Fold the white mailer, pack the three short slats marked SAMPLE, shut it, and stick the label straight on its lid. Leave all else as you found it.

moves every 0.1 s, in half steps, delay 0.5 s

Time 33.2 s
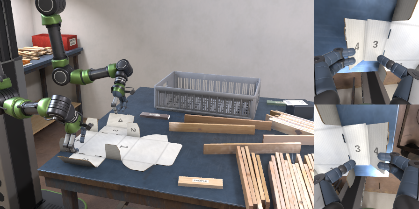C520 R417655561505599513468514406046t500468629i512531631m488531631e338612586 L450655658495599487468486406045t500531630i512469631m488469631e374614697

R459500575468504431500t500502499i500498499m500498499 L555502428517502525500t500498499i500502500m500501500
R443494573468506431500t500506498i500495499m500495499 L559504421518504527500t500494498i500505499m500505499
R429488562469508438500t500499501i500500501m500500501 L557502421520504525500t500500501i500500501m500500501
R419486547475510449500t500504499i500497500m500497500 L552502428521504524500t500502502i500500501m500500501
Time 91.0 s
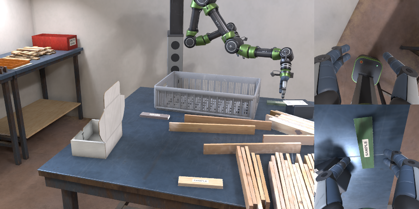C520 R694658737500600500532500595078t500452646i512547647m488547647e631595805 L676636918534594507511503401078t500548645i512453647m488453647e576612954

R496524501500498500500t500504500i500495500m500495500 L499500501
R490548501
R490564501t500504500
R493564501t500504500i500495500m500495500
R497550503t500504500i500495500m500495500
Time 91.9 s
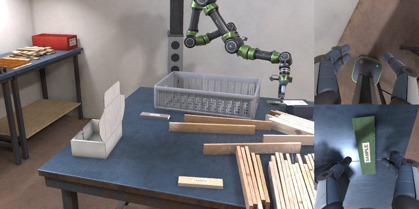C520 R693666736500600500531500595070t500456646i512542647m488542647e631595805 L676636919534594507511503401078t500548645i512453647m488453647e576612954

Rt500505500i500495500m500495500
Rt500505500i500495500m500495500
Rt500505500i500495500m500495500
Rt500505500i500495500m500495500
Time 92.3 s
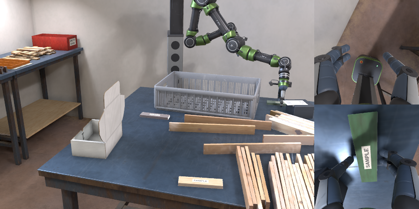C520 R693672736500600500531500595059t500461646i512537647m488537647e633593804 L676636919534594507511503401078t500548645i512453647m488453647e576612954

R497500503t500505500i500495500m500495500
R497490503t500506500i500495500m500495500
R497476503t500503499i500498499m500498499
R497448503t500507498i500495499m500495499
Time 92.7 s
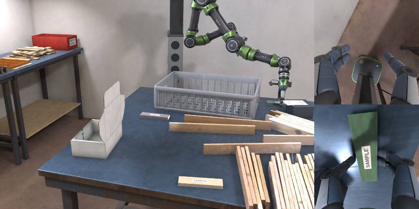C520 R693672736500600500531500595050t500466646i512533647m488532647e633593804 L676636919534594507511503401078t500548645i512453647m488453647e576612954

R499428510500496500500t500512497i500491498m500491498 L499498504503502497500
R508428545504482499500t500514496i500490497m500489497 L504492516517516486500
R518444589507464499500i500489497 L510486530533530473500
R517458619508450497500 L517482540544540465500
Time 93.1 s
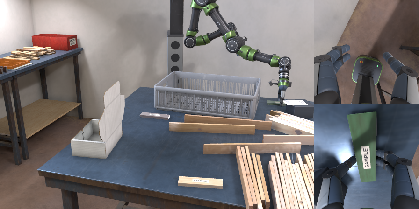C520 R693672736500600500531500595044t500469646i512530647m488529647e632594804 L676636919534594507511503401078t500548645i512453647m488453647e576612954

R508462630507444499500i500489498m500489498 L521480544548544463500
R489464630506442500500 L524480547550546468500
R472464627504442501500 L524478550550548470500
R453466623501442501500 L525476551548548475500
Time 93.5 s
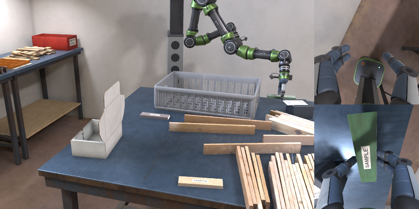C520 R694661741500600501525499597042t500470645i512529646m488529646e630597807 L677635920539592510506509401078t500548645i512453647m488453647e576612954

R442466620500442503500 L527476552548546477500
R435466616497444503500 L527476552547546482500
R433464614497444503500 L527476552547546484500
R431464614496444501500 L527476550545546489500
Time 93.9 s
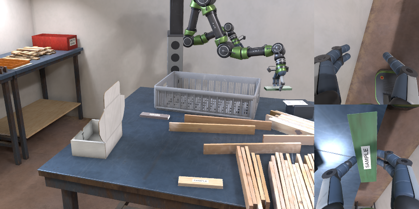C520 R695654763500600505492495600042t500470645i512529646m488529647e621605819 L681632928561576521485538409078t500548645i512453647m488453647e572611956

R428464612496442501500 L527478550545544492500
R426462610496442499500 L525478548544544496500
R426462610496442499500 L523478548542546497500
R425460609496440496500 L523478545540546500500
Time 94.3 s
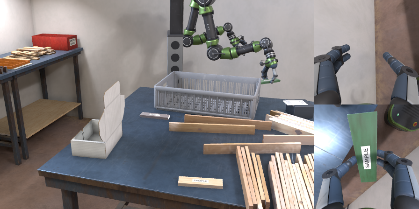C520 R685648785497600503457496590042t500470645i512529647m488529647e605612831 L687627937577560521468565431078t500548645i512453647m488453647e570611955

R424460607496438496500 L524478544540544503500
R424460607497438494500 L523480540540544506500
R426462602499440496500 L521482535537542506500
R448472569500458497500 L513488524524530504500
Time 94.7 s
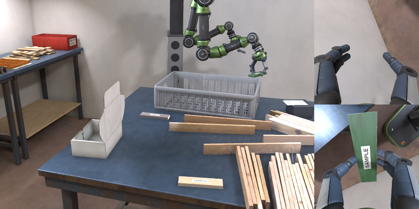C520 R671641807497600498425499567042t500470645i512529647m488529647e581614841 L693623947585551511455583466078t500548645i512453647m488453647e573612951

hold
L500498503504504501500
hold
L499498499
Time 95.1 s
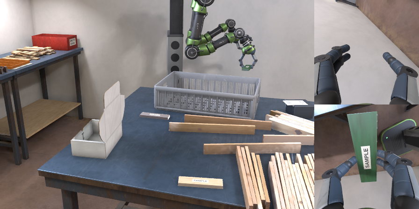C520 R660634824501600494408503538042t500470645i512529647m488529647e566612842 L696620953586551501449586496078t500548645i512453647m488453647e579613949

R499500501 B499500500
B496501500
B490502500
B483504499
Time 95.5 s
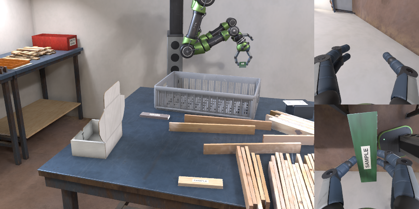C520 R655632830502600494403504525042t500470645i512529647m488529647e557609840 L698619955585553497448585508078t500548645i512453647m488453647e583613949

B476506498
B469508498
B463509498
B457510498
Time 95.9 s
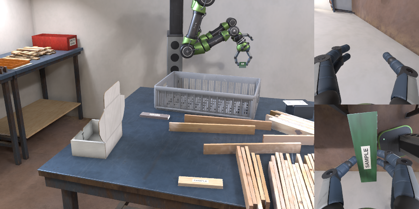C520 R654632831502600494403503525042t500470645i512529647m488529647e555609841 L696619956585553497447585509078t500548645i512453647m488453647e581613949

B452511497
B447512497
B443513497
B439514497
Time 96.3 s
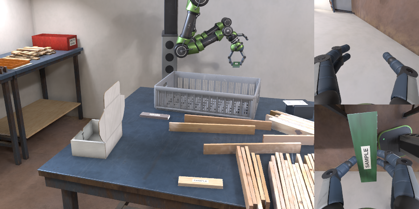C520 R642632833502600494403503526042t500470645i512529647m488529647e546609844 L686618958585553497447585509078t500548645i512453647m488453647e573613952

B436515496
B433516496
B431516497
B431516497
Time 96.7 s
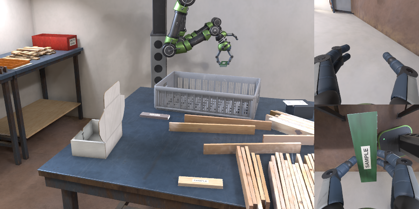C520 R617632840502600494404503527042t500470645i512529647m488529647e519609852 L661619965585553496447585509078t500548645i512453647m488453647e546613960

B431517496
B431517496
B432516496
B435515496
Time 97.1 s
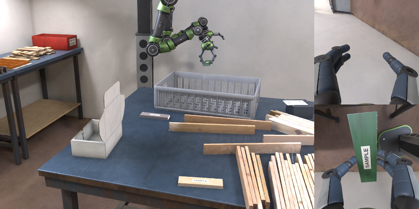C520 R591632847502600494404503528042t500470645i512529647m488529647e497609859 L637618971585553495448585510078t500548645i512453647m488453647e526613967

B438515496
B441514497
B444513497
B449512497
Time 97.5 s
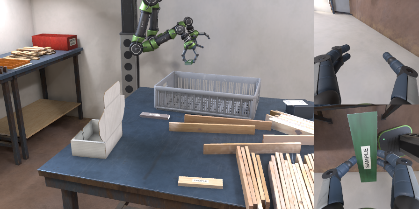C520 R557632858502600494404504529042t500470645i512529647m488529647e459609871 L604618981585553494448585510078t500548645i512453647m488453647e490613979

B454511498
Rt500512498i500488497m500488497 B460509498
B466508498
B472506498
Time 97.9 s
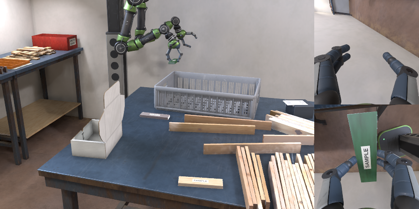C520 R533632865502600494405504530042t500470645i512529647m488529647e439609878 L582618988585553493448585511078t500548645i512453647m488453647e470613985

B479505499
B486503499
B493502500
L504502499 B498499500
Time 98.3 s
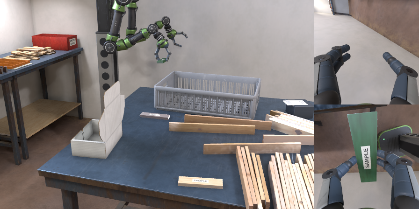C520 R514632871502600494405504530042t500470645i512529646m488529647e419609885 L563618993585553492448585511078t500548645i512453647m488453647e450613992

B500496500
B499492500
B498488500
B496484500
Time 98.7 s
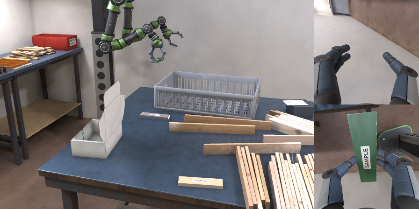C520 R505632873502600494405504531042t500470646i512529646m488529646e409609889 L555618996585553492448585511078t500548645i512453647m488453647e441613996

B495480500
B495476500
B495472499
B494468499
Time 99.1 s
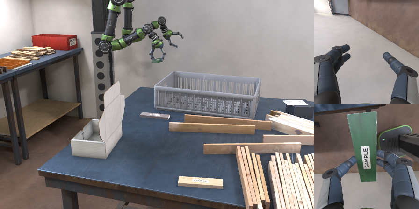C520 R506632871502600494405503531042t500470646i512529646m488528646e408609887 L556619994584553492448585511078t500548645i512453647m488453647e440613994

B494465500
B493462500
B492458500
B491455500
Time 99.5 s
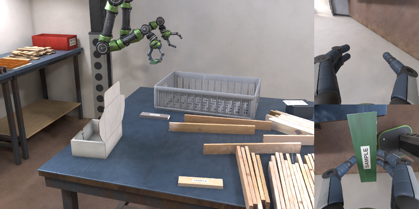C520 R502632862502600494405504531042t500470646i512529646m488528646e405609879 L552619985585553492448585511078t500548645i512453647m488453647e438613986

B491452499
B490449499
B490446500
B490443500
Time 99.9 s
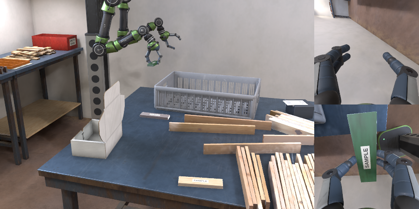C520 R497632846502600494405503531042t500470646i512529646m488528646e401609864 L547619969584553492448585511078t500548645i512453647m488453647e433613971

B489441499
B488439499
B488436499
B488434500
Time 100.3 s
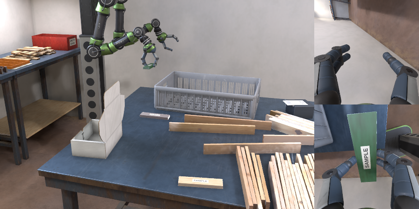C520 R490632825502600494405504531042t500470646i512529646m488528646e394609844 L540619947584553492448585511078t500548645i512453647m488453647e427613951

B487433500
B487432499
B487430499
B487429499
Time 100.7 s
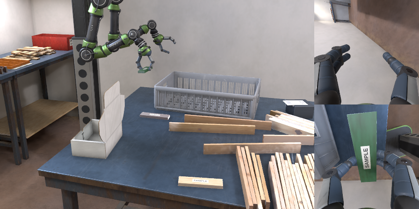C520 R482632799502600494405504531042t500470646i512529646m488528646e386609819 L533619921584553492448585512078t500548645i512453647m488453647e419613925

B486428499
B486427499
B486427500
B486427500
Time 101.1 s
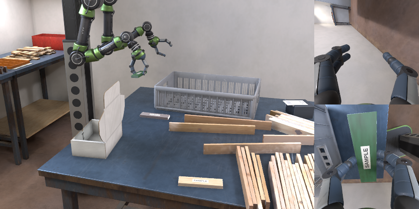C520 R473632770502600494405504531042t500470646i512529646m488528646e377609790 L523619892584553492448585512078t500548645i512453647m488453647e410613897

B486427499
B486427499
B486427500
B487428500
